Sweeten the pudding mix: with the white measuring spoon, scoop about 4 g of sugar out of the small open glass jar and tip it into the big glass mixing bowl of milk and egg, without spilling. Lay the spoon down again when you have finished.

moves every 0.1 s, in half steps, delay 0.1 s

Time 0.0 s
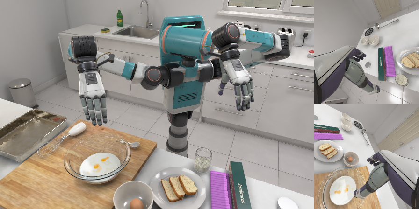C531 R452604414500600500535500406093t515490622i521603619m504605623r487605619l472601598e414587506 L564598426500600500464500593093t515510622i521397619m504395623r487394619l472398598e624571490

hold
R500496502 L500496502
R500488502e496502494 L500488502e500502492
R500478502e492500490 L500478502e500500488
R500470500e492490490 L500472502e498490490
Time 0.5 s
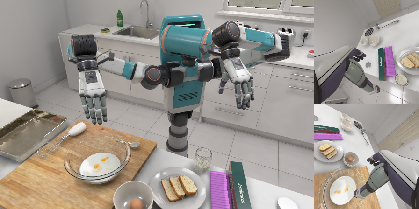C531 R452602414500600500535500406093t515490622i521603619m504605623r487605619l472601598e413587505 L564595426500600500464500593093t515510622i521397619m504395623r487394619l472398598e624571489

R500464502e494480490 L500464502e498482492
R500456502e494474490 L500454502e496476492
R500448502e496468488 L500448502e494470494
R500448500e498466490 L498448500e492468496
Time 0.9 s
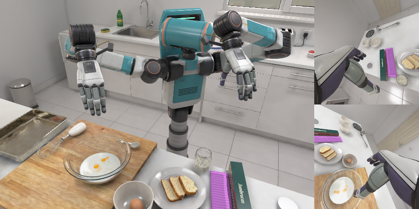C531 R452592414500600500535500406093t515490622i521603619m504605623r487605619l472601598e412581502 L564585427500600500465500593093t515510622i521397619m504395623r487394619l472398598e623566488

R500454500e498468492 L500456500e494470496
R500460500e498470494 L500460500e498470498
R500460500e498468496 L500460500e498470498
R500460502e498468496 L500460502e498470498
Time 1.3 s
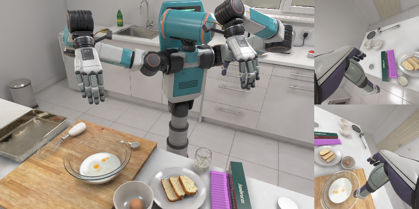C531 R452582414500600500535500406093t515490622i521603619m504605623r487605619l472601598e412574501 L564576426500600500465500594093t515510622i521397619m504395623r487394619l472398598e622559487

R500460502e498468496 L500460502e498470498
R500460500e498468496 L500460500e498470498
R500462500e498468496 L500462500e498470498
R500460500e498468496 L500460500e498468498
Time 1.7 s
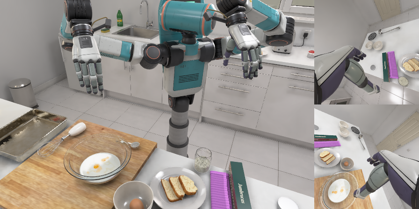C531 R452575414500600500535500406093t515490622i521603619m504605623r487605619l472601598e411568500 L564568426500600500464500593093t515510622i521397619m504395623r487394619l472398598e622554487

R502460500e498466496 L500460500e498468498
R502460500e498464496 L500460502e498468498
R500458502e498464496 L500458502e498468498
R500456502e498464496 L500458500e498466498
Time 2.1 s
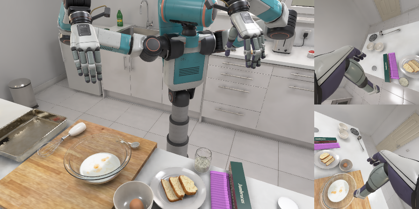C531 R452565414500600500535500406093t515490622i521603619m504605623r487605619l472601598e411559499 L564558426500600500465500594093t515510622i521397619m504395623r487394619l472398598e621545486

R500458500e498464496 L500458500e498466496
R500458500e500464496 L500458500e498468496
R500458500e500466496 L502460500e498470496
R500460500e500466496 L502460500e498470496
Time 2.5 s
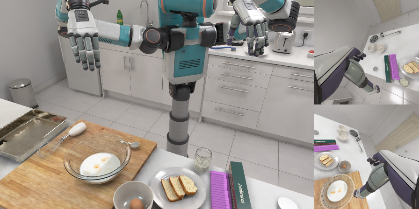C531 R452555414500600500535500406093t515490622i521603619m504605623r487605619l472601598e411551498 L564549426500600500464500593093t515510622i521397619m504395623r487394619l472398598e620538485

R502458500e500466496 L500458502e496470496
R500460502e500468494 L498462502e496472494
R500462502e498470494 L500462500e496472494
R500464500e498470496 L500462500e498474494
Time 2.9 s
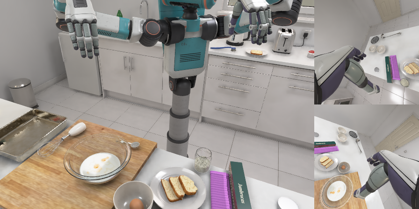C531 R452547414500600500535500406093t515490622i521603619m504605623r487605619l472601598e411543496 L564540426500600500464500593093t515510622i521397619m504395623r487394619l472398598e619531484

R500470500e498472496 L500470500e498480492
R500478500e498484496 L500480500e498490492
R502488500e500496494 L500490502e496500492
Le498506496
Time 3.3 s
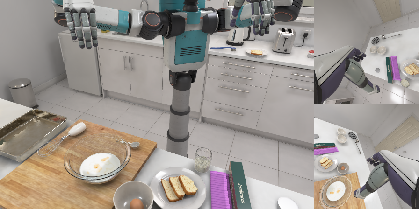C531 R452542414500600500535500406093t515490622i521603619m504605623r487605619l472601598e410540495 L564535426500600500464500593093t515510622i521397619m504395623r487394619l472398598e619529482

R500498502
hold
hold
hold
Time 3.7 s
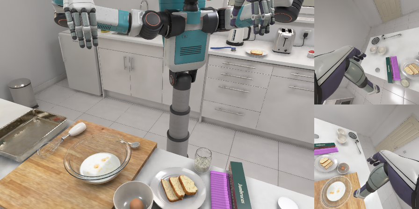C531 R452542414500600500535500406093t515490622i521603619m504605623r487605619l472601598e410540495 L564535426500600500464500593093t515510622i521397619m504395623r487394619l472398598e619529482

L500498500
Li501500500r500507502l500501501
Li502500500m501500500r500531502l501516506
Li502500500m502500500r502561484l505545503
Lr503562461l508560484
Lr500540458l508547470
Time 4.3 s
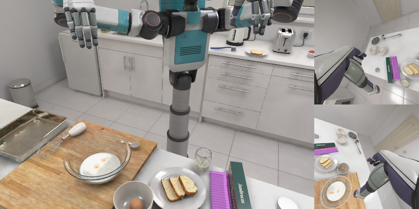C531 R452542414500600500535500406093t515490622i521603619m504605623r487605619l472601598e410540495 L564535426500600500464500593093t515510622i523397619m505395623r490429621l473418605e619529482

Lr501512476l505524473
Lr501502494l503508484
Lr501501497
Ll502501496
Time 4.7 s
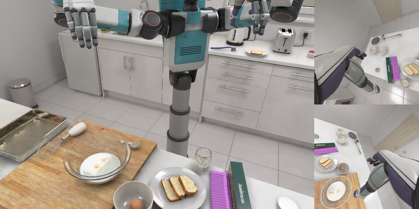C531 R452542414500600500535500406093t515490622i521603619m504605623r487605619l472601598e410540495 L564535426500600500464500593093t515510622i523397619m506395623r491467582l480467574e619529482

Ri501500500r500493502l500499501
Ri502500500m501500500r500469502l501484506 Ll501500498
Rm502500500r502440484l505455503 Ll501500499
Rm502500500r503438461l508440484 Lr500500499
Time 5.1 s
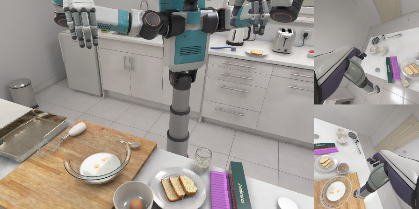C531 R452542414500600500535500406093t515490622i522603619m504605623r487594622l472597601e410540495 L564535426500600500464500593093t515510622i523397619m506395623r491469579l481468571e619529482

Ri501500500r501460458l508453470
Rr501487477l505476473
Rr501498492l503492484
Rr501499497
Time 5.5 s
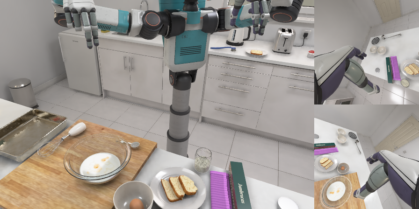C531 R452542414500600500535500406093t515490622i524603619m506605623r490532582l480535577e410540495 L564535426500600500464500593093t515510622i523397619m506395623r491469578l482468571e619529482

R500506500496498500500t500504500i500497501m500497500r501499496l502499495 L492508504500504500500t500496500i500503501m500503500e504498502
R504518500488496500500t500507500i500494502m500493500 L476526510500512500500t500493500i500506502m500507500e510492508
R506526500482494502500t500510500i500492503m500490500 L462540514500520500500t500490500i500509503m500510500e514488512
R504532502480492502500t500510500i500492502m500489500 L454544518500522500500t500490500i500508502m500511500e510486512
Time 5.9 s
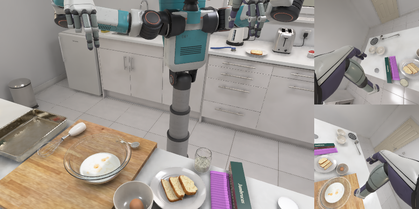C531 R453545413500600494537494407089t515495622i524599621m506600623r492532578l481533571e409540500 L560539427500600500470500596089t515505622i523401621m506400623r491469578l482468571e620528483

R506536500478492500500t500511500i500491502m500489500 L450546518500524500500t500489500i500509502m500511500e506484510
R506540498476492500500t500511500i500490501m500489500 L448550518500526500500t500489500i500509501m500511500e504490506
R506542498474490502500t500510500i500490501m500489500 L446554518500528502500t500490500i500509501m500510500e500510496
R508544500474490502500t500507500i500490500m500489500 L444556520500530502500t500493500m500505500e494528486
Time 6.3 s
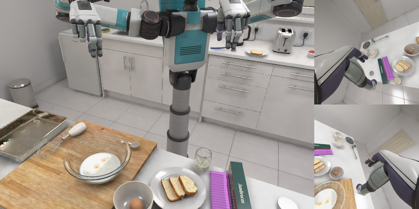C531 R454552412500598479542481411067t515507622i524589623m506588623r492532578l481533571e407539510 L550549430501600500487500599066t515493622i523411623m506412623r491469578l482468571e621525485

R508546498472490500500t500506500i500490500m500489500 L440560520500532500500i500505500m500503500e488534480
R508548498470490500500t500505500i500489500m500489500 L438562520500532500500i500504500m500504499r500501498l501500499
R506550498470488502500t500506500i500489500m500495500 L436564522500532502500t500505500i500499500m500501500r500500499l501500500
R508552498470488502500t500507500i500495500m500495500 L436568522500532502500t500502500i501500500
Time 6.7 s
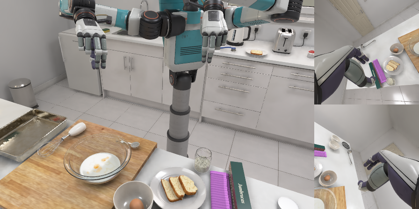C531 R456564411501590456550462423042t515517622i524574623m506572623r492532578l481533571e406541524 L536564435500600500513500599052t515486622i523419623m506420623r491469578l482468570e617534480

R510552496468488500500t500507500i500496500m500496500 L434570522500530500500t500498500i500501500m500501500
R508554496468488500500t500507500 L434572522500530500500t501484498i500508500m500508499r500501497l501500498
R506554496468488502500t500505498i499494499m500495498r500500499l501500499 L434576522500530502500t500499500i500499500m501500500r500501500l500500501
R508554498468488502500t500501500i500499500m501500500r499500500l501500500 L434580520500530502500t499502500i500499500r500500501l500500501e468546482
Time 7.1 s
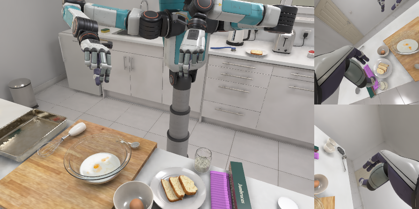C531 R458575409505577436557445439028t515525622i524568623m506568623r492532578l481533571e406547528 L521580440500600500537500593043t516480622i524422623m506423622r491469577l482468569e611545475

R510554498468488502500t500501500i500499500m501500500 L436582520500528500500e466542484
R508556496470488502500t500509498i500497499m500497499r500499498l501499499 L436584520500526500500m500498500
R506556496472490502500t500501500i500501500m500501500r501500500l501500500 L438586518500524502500t500501500
R508556496472490500500 L442588516498522502500e460566492
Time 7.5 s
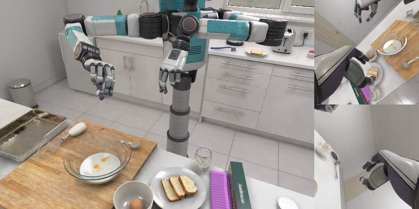C531 R460586408511559420563434459020t515530621i523565622m507565622r491531578l482532570e406568529 L506599444500600500555499583051t515485622i524419623m507419623r491469579l481468571e602555471

R510554496472488500500e510564494 L446592516498520500500r500500499e458570496
R508552496472488502500r499500500e510552488 L448594514500516500500e460586502
R506550496474490502500l500500501e508540484 L452596514500514502500e462610512
R506546496476492502500 L456598512500514502500e462626524
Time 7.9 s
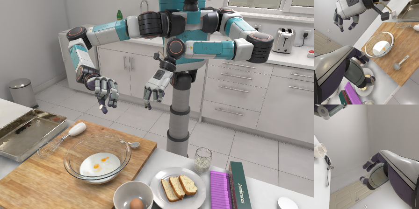C531 R462597407518540410566427480026t515527622i524568623m507568623r491531578l482532570e408580527 L494620447500600500567500574052t515486622i524419623m507419623r491469578l481468571e593575472

R508542496478492502500 L458598510500512500500e460626536
R508538498478490500500e500504464 L458598512498510500500e456616544
R504532500482490502500e486446436 L460592510498510500500e460592544
R502526498486494502500e481402408 L466580508500508500500e466574542
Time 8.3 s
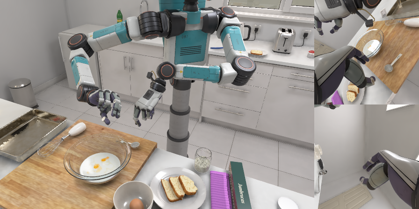C531 R463606406524524406567426498026t515527622i524568623m507568623r491531578l482532571e408579518 L485642450500600500573500568052t515486622i524419623m507419623r491469578l481468571e583600480

R504522494488498500500e493420406 L472572506500508502500e468566544
R504520494490498500500e504452422 L472574508500508502500e468554540
R502518498490496500500e510466430 L468580510498508500500e460550542
R502516500492498500500e510480448 L474562508498506500500e466540538
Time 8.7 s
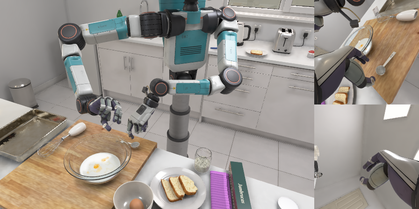C531 R464610405526517405568427506026t515527622i524568623m507568623r491531578l482532571e407567503 L479657451500600500577500564052t515486622i524419623m507419623r491469578l481468571e578609487

R502506498496500500500 L488526502e486520520
L498502500
R502498502
hold
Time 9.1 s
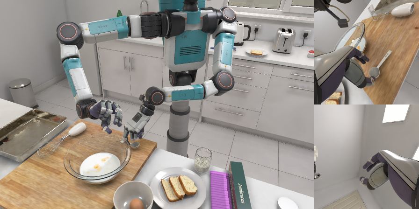C531 R464612404527513405568427509026t515527622i524568623m507568623r491531578l482532571e408565497 L475665452500600500579500562052t515486622i524419623m507419623r491469578l481468571e573615492

hold
L502514502
L502528502
L502532500
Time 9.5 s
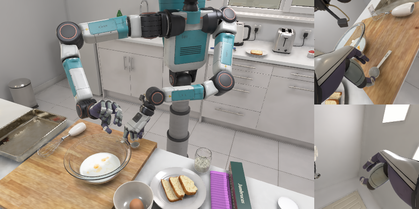C531 R464612405527513405568427509026t515527622i524568623m507568623r491531578l482532571e408565497 L475667452500600500579500562052t515486622i524419623m507419623r491469578l481468571e573616493

L500528500
L500524500
L500520502e494512514
L500512502e496510512
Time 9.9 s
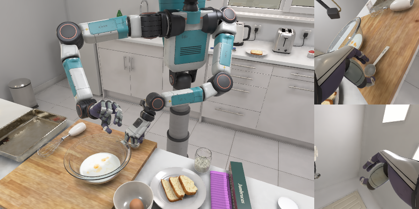C531 R464612405527513405568427509026t515527622i524568623m507568623r491531578l482532571e408565497 L475673452500600500579500562052t515486622i524419623m507419623r491469578l481468571e572618495

hold
hold
Lt500498500i500499500m500502500
Lt500495500i500502500m500505500
hold
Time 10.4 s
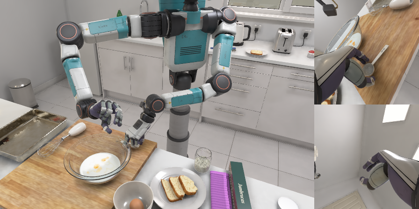C531 R464612405527513405568427509026t515527622i524568623m507568623r491531578l482532571e408565497 L475674452500600500579500562049t515484622i524419623m507421623r491469578l481468571e572618496

Lm500505500
Li500502500m500505500
Li500503500m500505500
Lt500499500i500504500m500505500
